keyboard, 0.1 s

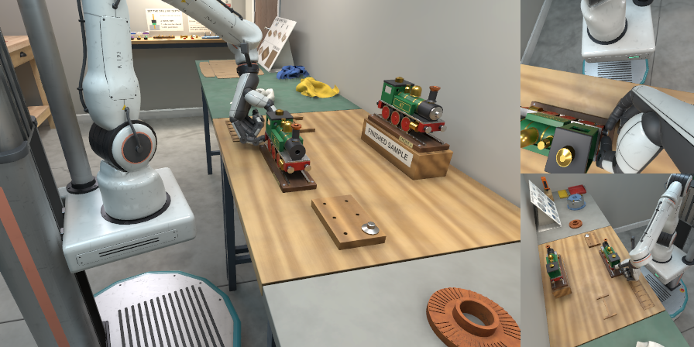R 32 369 883, 68 63 -37, -71 70 -11, 4, tips 23 47 154, 26 83 157, 9 62 97, -14 58 86, -31 57 78. Base. Camera 1260, 0 48 88, 100 -1 0

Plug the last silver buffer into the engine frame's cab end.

> z4 thumb 0 -1 0 index 0 1 0
